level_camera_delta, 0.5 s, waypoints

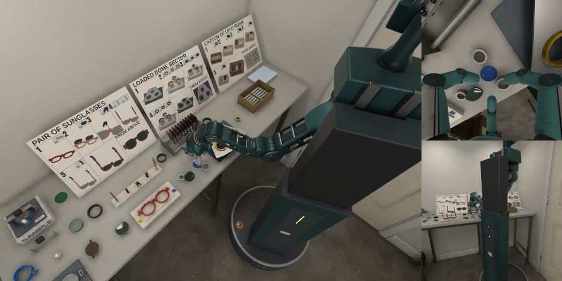R -40 914 542, 1 100 0, 93 -1 -37, 49, tips 0 -33 137, 28 16 137, -29 16 137. Base. Camera 965, 2 82 57, 100 -2 0

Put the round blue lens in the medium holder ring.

R494551494500490501501t500501500i500500500m501500500 B500500500
